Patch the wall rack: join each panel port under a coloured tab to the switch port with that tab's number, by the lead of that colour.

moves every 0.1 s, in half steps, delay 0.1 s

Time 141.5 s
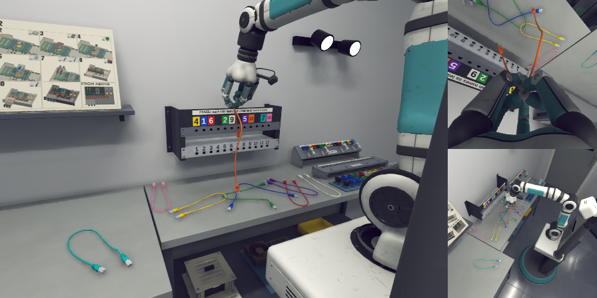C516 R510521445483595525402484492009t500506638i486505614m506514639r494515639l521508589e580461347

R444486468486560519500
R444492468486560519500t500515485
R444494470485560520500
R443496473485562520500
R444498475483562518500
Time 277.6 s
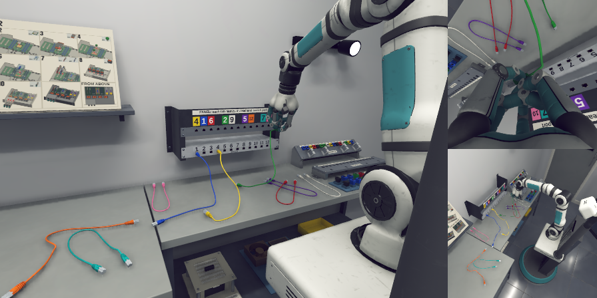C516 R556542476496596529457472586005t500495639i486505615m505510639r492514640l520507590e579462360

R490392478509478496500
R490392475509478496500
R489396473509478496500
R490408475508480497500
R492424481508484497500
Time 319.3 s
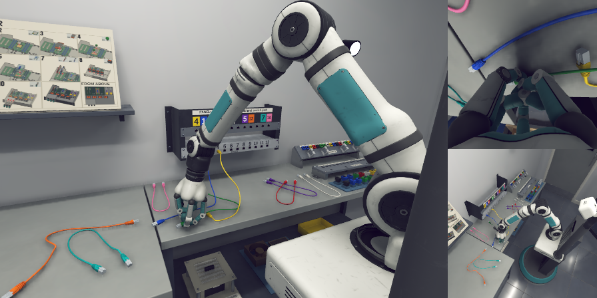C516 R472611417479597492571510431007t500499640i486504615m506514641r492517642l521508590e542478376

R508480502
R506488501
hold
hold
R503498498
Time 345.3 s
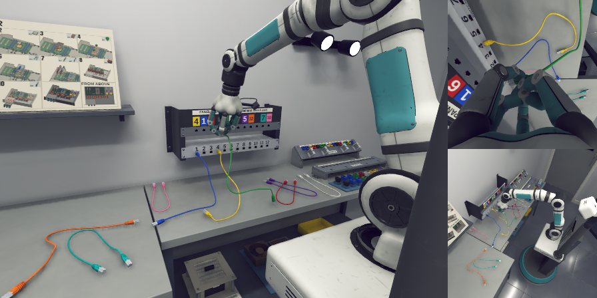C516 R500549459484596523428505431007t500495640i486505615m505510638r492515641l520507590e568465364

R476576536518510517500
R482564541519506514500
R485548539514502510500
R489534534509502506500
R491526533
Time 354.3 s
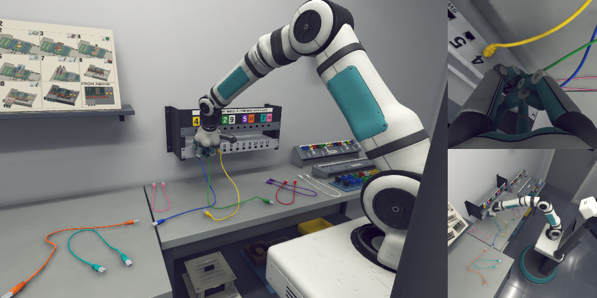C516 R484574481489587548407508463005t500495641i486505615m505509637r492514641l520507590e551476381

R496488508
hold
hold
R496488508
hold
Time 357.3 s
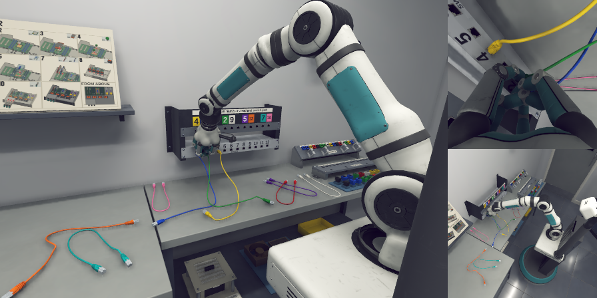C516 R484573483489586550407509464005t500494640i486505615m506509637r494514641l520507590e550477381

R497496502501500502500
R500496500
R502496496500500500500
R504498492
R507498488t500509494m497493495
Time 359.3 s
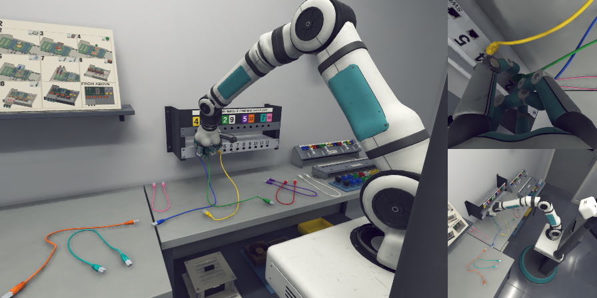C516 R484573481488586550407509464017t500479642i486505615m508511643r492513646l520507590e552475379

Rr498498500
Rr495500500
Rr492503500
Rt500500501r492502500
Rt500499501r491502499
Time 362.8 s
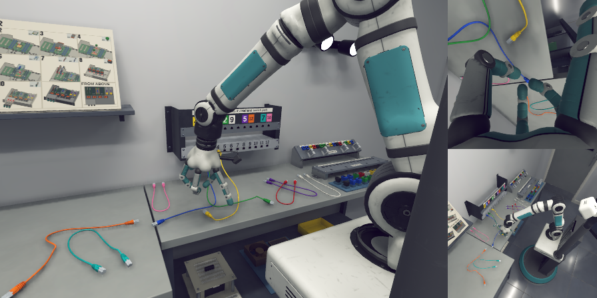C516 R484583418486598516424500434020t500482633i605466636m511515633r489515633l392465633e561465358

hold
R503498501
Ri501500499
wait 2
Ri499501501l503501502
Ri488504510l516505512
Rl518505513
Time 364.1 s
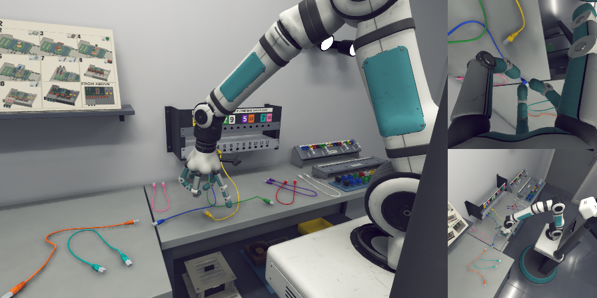C516 R484585417487598515426501433022t500481632i599467640m511516632r489515633l412471645e561465359

Rl520507504
Rl521507503
Rl521507501
Rl521507500
Ri493502503l520507498
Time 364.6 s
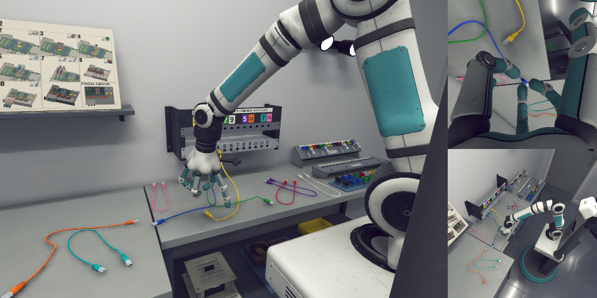C516 R484585417487598515426501433022t500481632i596469641m511516632r489515633l445482653e561465359

Ri489503505l520506497
Ri480506508l520506495
Ri480506507l519506494
Ri480507506l519506493
Ri480507504l518506491
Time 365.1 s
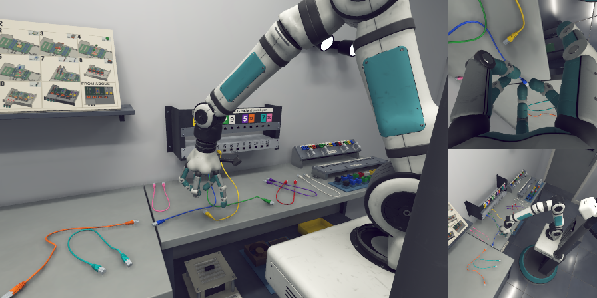C516 R484585417487598515426501433021t500482633i578474649m511516632r489515633l475492649e561465359

Ri479507502l517506490
Ri479507501l516505489
Ri479506499l515505488
Ri480506498l514505487
Ri480506496l513504486
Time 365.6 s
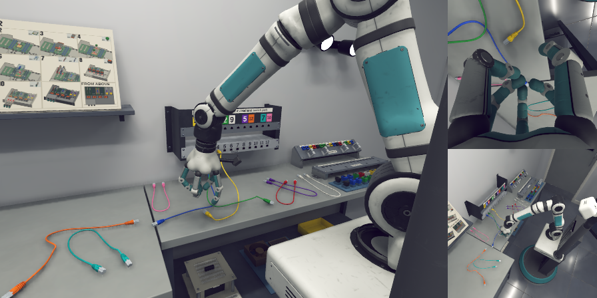C516 R484585417487598515426501433022t500481632i551484653m511516632r489515633l498499636e561465359

Ri481506495l512504485
Ri481506494l511504485
R503502501i482506492m500499500l510503485
R503528501i483506491l506502487
R503550498i483506490l503501490
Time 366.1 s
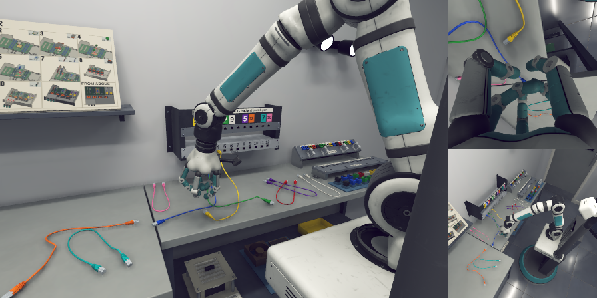C516 R484585417487598515426501433022t500481632i520493645m511516633r489515633l518506613e560465359

R503538498i484505489l501500492
Ri485505488l500500493
Ri486504487l500500493
Ri487504486l500500493
Ri488504485l499500494
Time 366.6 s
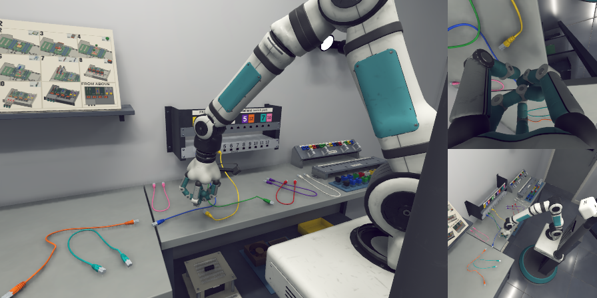C516 R484592417487598515426501433021t500481632i496501629m511515632r489515633l521507599e557466361

Ri489504485
Ri492503486
hold
Ri495502490
hold
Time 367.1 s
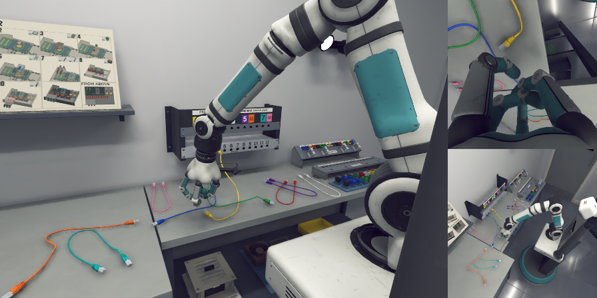C516 R484592417487598515426501433022t500481632i486505615m511515632r489515633l520507590e557467361

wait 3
R511518509508500497500
R521536520514502495500
R523546523518504495500
R523542523518506495500
R521540520515504494500
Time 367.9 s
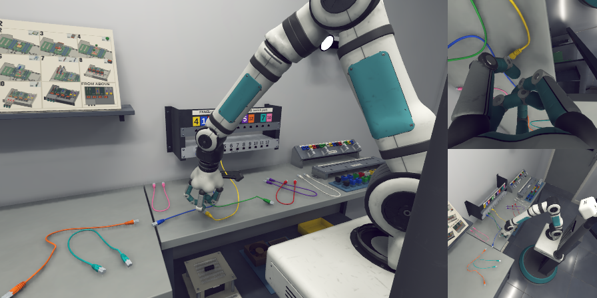C516 R488600421491596525425510435022t500481632i486505615m511515632r489515633l520507590e554468363

R515536519512504497500
R511532517508502497500
R506526515504502499500
R503520512
R502516506
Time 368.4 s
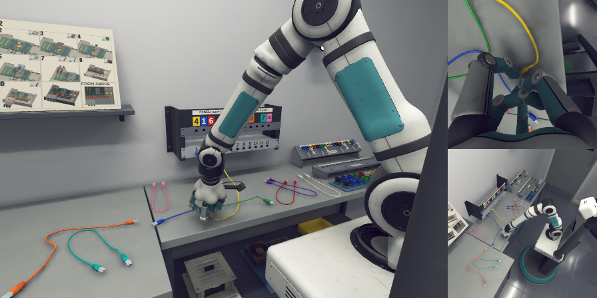C516 R491609427494594533423517438022t500481632i486505615m511515632r489515633l520507590e548472367

R501512502
R501510502
R503510501
R502508499
hold
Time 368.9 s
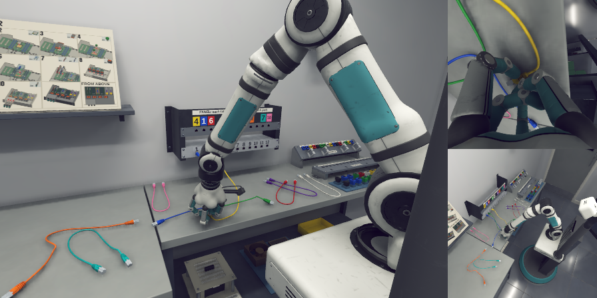C516 R490613427494594533423517438021t500481632i486505615m511515632r489515633l520507590e546474370

hold
R503502501
hold
hold
R503504501
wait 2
Rt500509502m495493501r505493501
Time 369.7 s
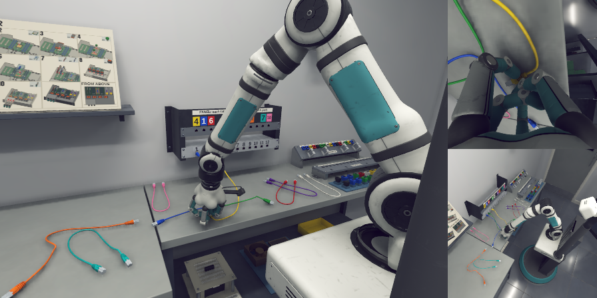C516 R490613427494594532423516438020t500481632i486505615m510514631r489515633l520507590e546474370

Rt500515502
Rt500520494m495493501r505493501
Rt500523483m495493500r506492498
Rt500524480m495492498r505490496
Rt500524480m495492498r504488495
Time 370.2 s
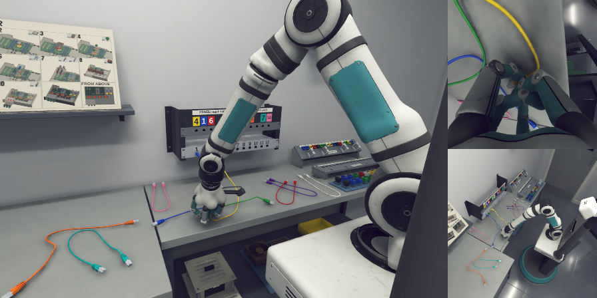C516 R491613427494594532423516438006t500492636i486505615m506509634r493513637l520507590e546474370

Rt500524480m495490496
Rt500524479r503488495
Rt500524479m495489493
R500508500t500524479
hold
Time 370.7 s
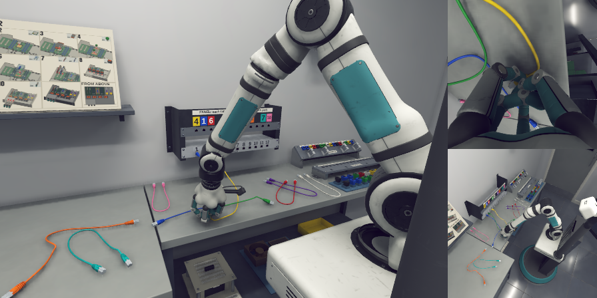C516 R491612427494594533423517438004t500496638i486505615m505509638r494515639l520507590e546473370

hold
R497510499t500515487m497492495r502491496
R494508499499498498500t500516486
R495502496t500516486
R497496492
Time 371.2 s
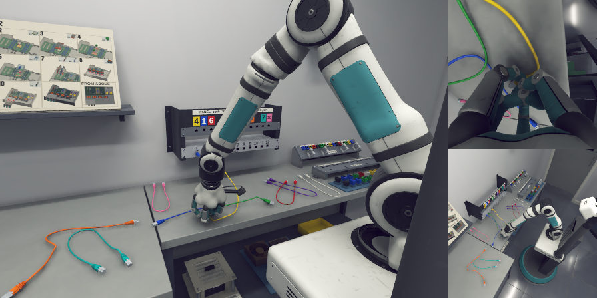C516 R491612427494594533424517438005t500496639i486505615m505510638r494515639l520507590e546474369

R502488492
R503482491
R504480492
R504480492
R503486493
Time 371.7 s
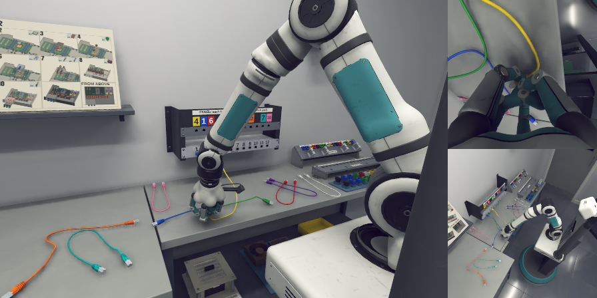C516 R490609425494594533424517437005t500497639i486505615m505510638r494516640l520507590e547472367

hold
hold
hold
hold
R501456509498500504500
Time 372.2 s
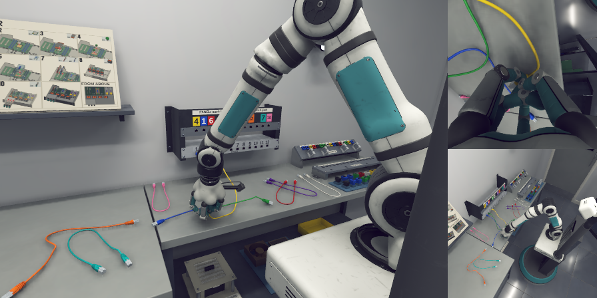C516 R490608425494594533424517437005t500498638i486505615m505511638r494516640l520507590e548471366

R498414518493500507500
R497392521491500508500
R496396519490498507500
R495396521490498507500
R495396521490500507500
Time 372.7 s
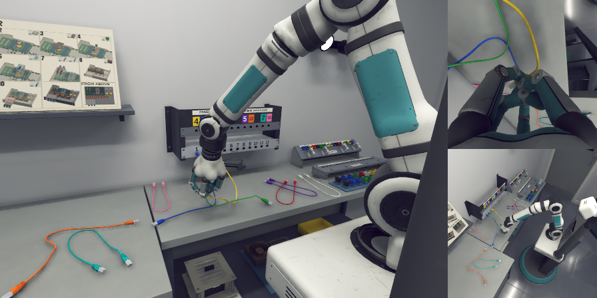C516 R489591428490595528423510437005t500497639i486505615m505511638r494516640l520507590e559466361

R497396521491502508500
R500398522491502508500
R504398527493504507500
R507400529494508509500
R514408534493512512500
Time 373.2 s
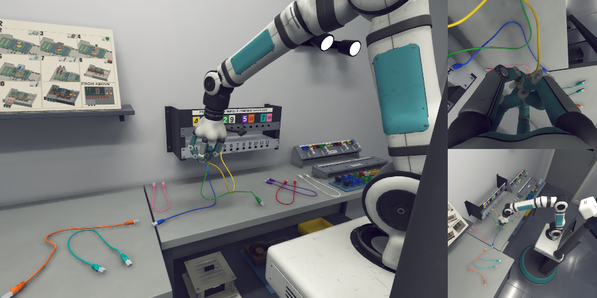C516 R488561435483597520422499437005t500498639i486505615m505511638r494516640l520507590e568463357

R519420538494516516500
R518444534490514524500
R514466527487508531500
R507484522488504535500
R505492518488502535500
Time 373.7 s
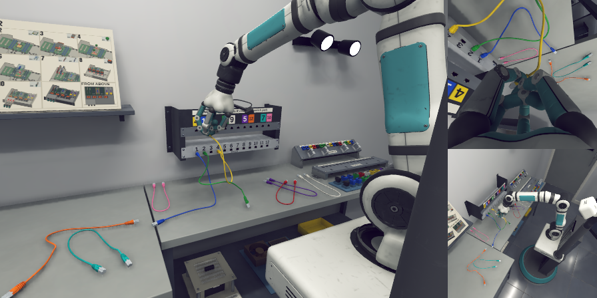C516 R490543443467593514418479447005t500498638i486505615m506511639r494517640l520507590e572462356

R504498517488500535500
R504500517488500535500
R504502517488500535500
R502500518488500535500
R500502517488500535500
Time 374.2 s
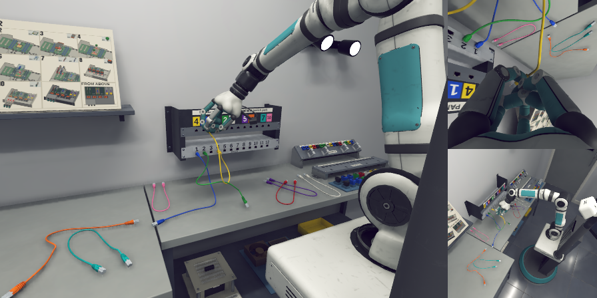C516 R490542447442581504428451451006t500498638i486505615m506511639r494517640l520507590e574463360

R498504518486500536500
R497504521486502536500
R499504523486504536500
R496504522486504533500
R494506523486504533500
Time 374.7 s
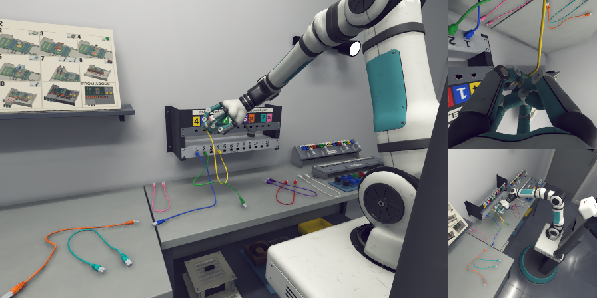C516 R488543453417556496450423461005t500498638i486505615m506511639r494517640l520507590e573465369

R494506526486504536500
R492510527486506536500
R491512533488506535500
R488516535491506533500
R486520536492506524500
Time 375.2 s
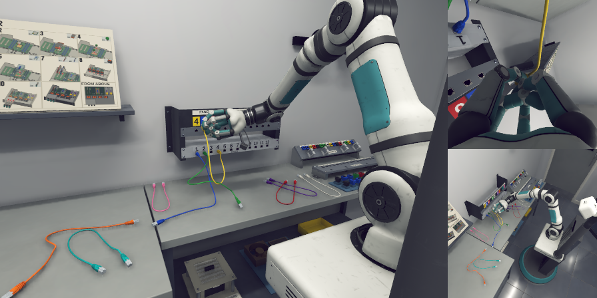C516 R485544460405529494473408473005t500498638i486505615m506511639r495517640l520507590e570472384

R486520533496504515500
R488520532
R489518529
R491514523
R494510516
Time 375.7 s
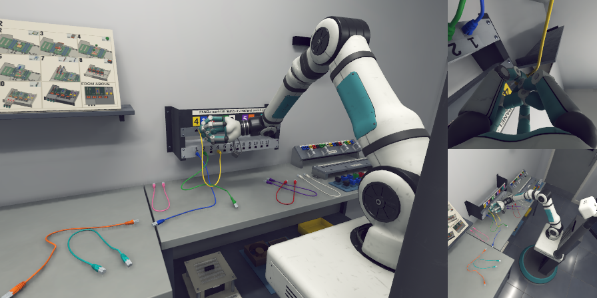C516 R480550470401514496487403478006t500498638i486505615m506511639r495517640l520507590e567480395

R496506512
R497502509
hold
hold
hold
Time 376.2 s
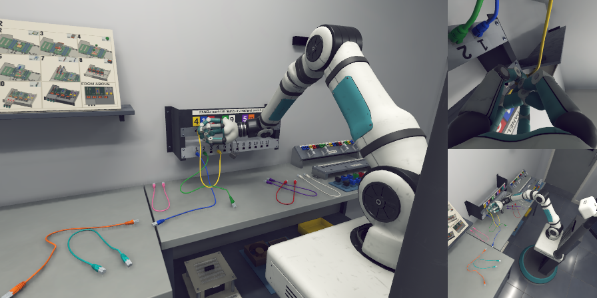C516 R479552474401514496487403478005t500498638i486505615m506511639r495517640l520507590e566482398

hold
hold
hold
hold
hold
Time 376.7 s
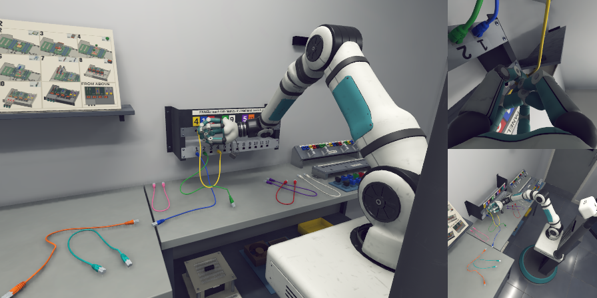C516 R479552474401514496487403478006t500498638i486505615m506511639r495517640l520507590e566482398

hold
hold
hold
hold
hold
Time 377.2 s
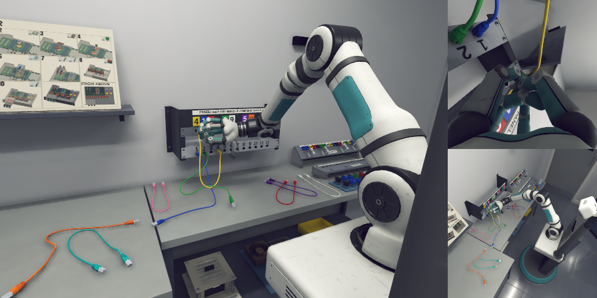C516 R479552474401514496487403478006t500498638i486505615m506511639r495517640l520507590e566482398

hold
hold
hold
hold
hold
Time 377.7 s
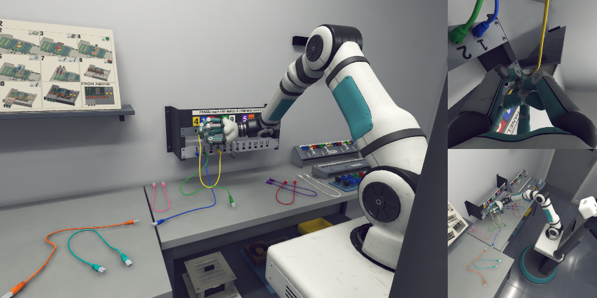C516 R479552474401514496487403478005t500498638i486505615m506511639r495517640l520507590e566482398

hold
hold
hold
hold
hold
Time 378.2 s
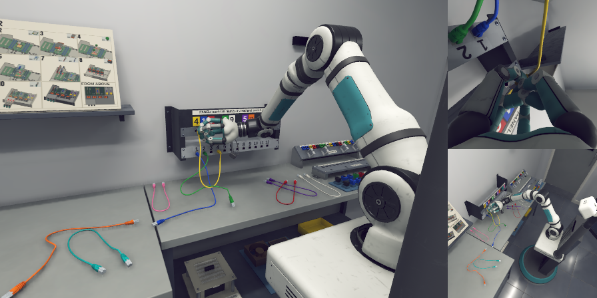C516 R479552474401514496487403478006t500498638i486505615m506511639r495517640l520507590e566482398

hold
hold
hold
hold
R501500502498500501500
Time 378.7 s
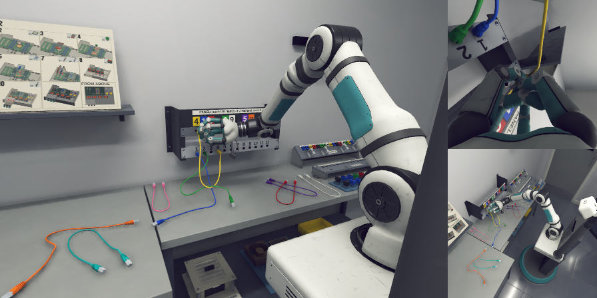C516 R479552474401514496487403478005t500498638i486505615m506511639r495517640l520507590e566482398

R499500506497500502500
R498500508497500502500
R498498508497500502500
R499498506
R501498504
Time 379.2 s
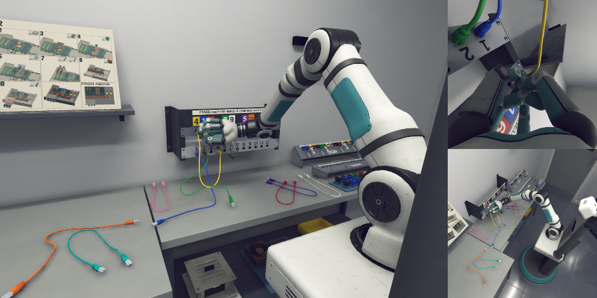C516 R478552476401513496488403480005t500499638i486505615m506511639r495517640l520507590e565484400

R499498503
R499498503
R500500500
R500502500
hold
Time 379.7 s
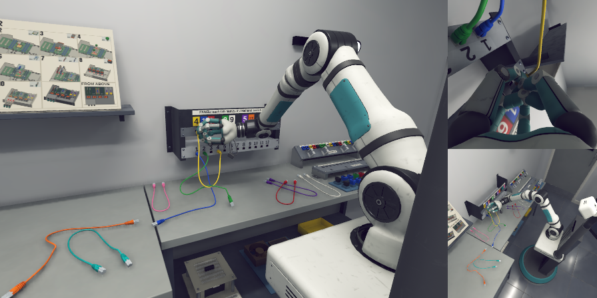C516 R477553476401513496489403480006t500498638i486505615m506511639r495517640l520507590e565485400

R499502498
R497502499
R497500499
R499498498
R498498497
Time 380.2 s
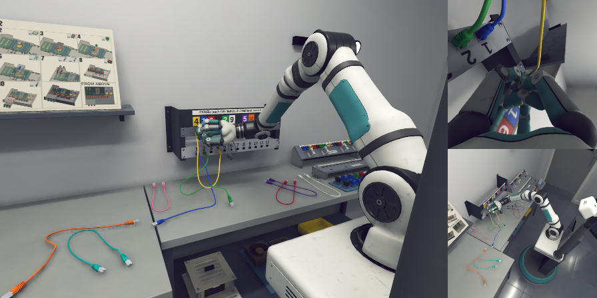C516 R477554476401513496489403480005t500498638i486505615m506511639r495517640l520507590e564485401

R496498498
R497498499500498500500
R500498500500496500500
R503498501500494500500
R504498502500494500500
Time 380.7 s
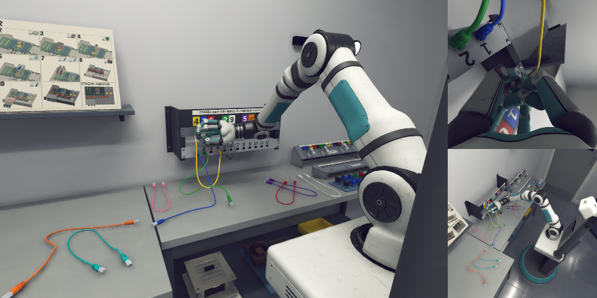C516 R476554476401513495489403480005t500499638i486505615m506512639r495517640l520507590e564486401

R502498503500494500500
hold
R504498502
R505498504498500501500
hold
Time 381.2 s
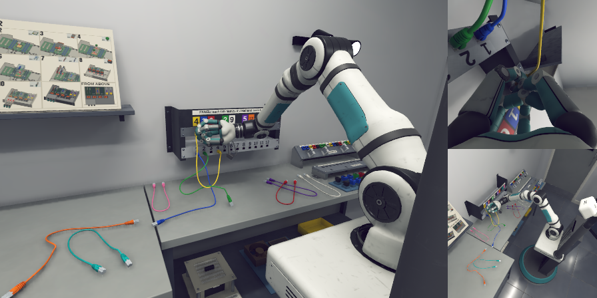C516 R476554476401513491489403480006t500498638i486505615m506511639r495517640l520507590e564487403

R505496504499500503500
R506496506
hold
R506496506
hold
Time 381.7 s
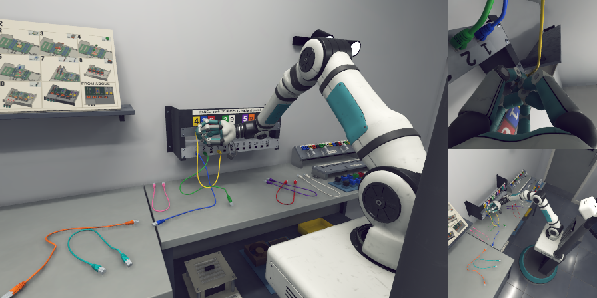C516 R476554477401511490491402480005t500499638i486505615m506511639r495517640l520507590e564488404

R506496506
hold
hold
hold
R507496507498504501500
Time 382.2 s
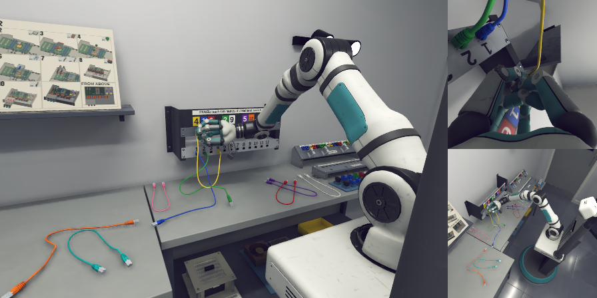C516 R477554477401511490491402480006t500498638i486505615m507511639r495517640l520507590e564488404

R507494507497504502500
R507494507496504501500
R507494507496506501500
R507494507496506501500
R508492509496506501500
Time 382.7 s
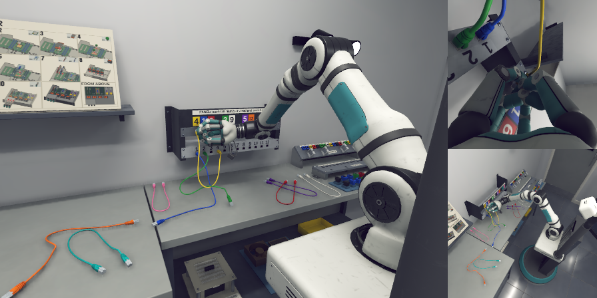C516 R477553477401511492491402483006t500498638i486505615m508511639r496517640l520507590e564487403

R506492508494506499500
R504492507492508498500
R503490508491508497500
R503490508491508497500
R503490508492508496500
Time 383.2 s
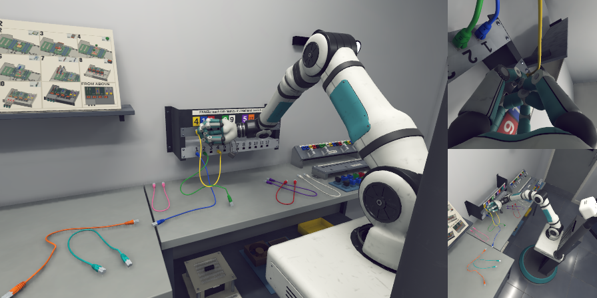C516 R478553477401512495488401489005t500498638i486505615m508511639r497516639l520507590e565486401

R500492507489508495500
R499492506489508495500r500491496
R502492506491508497500t500515486m496494496
R502494506493506497500r501492496
hold
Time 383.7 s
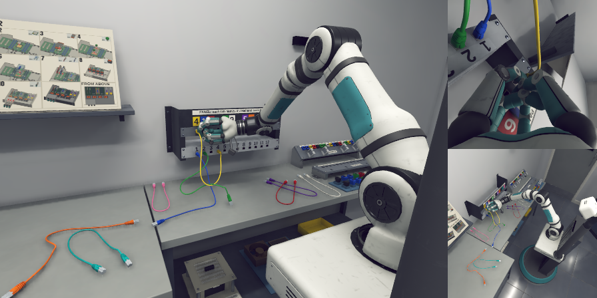C516 R478551478401516500484401499005t500498638i486505615m508511639r497515639l520507590e565483399

hold
hold
hold
R500496507
R500494510500504500500
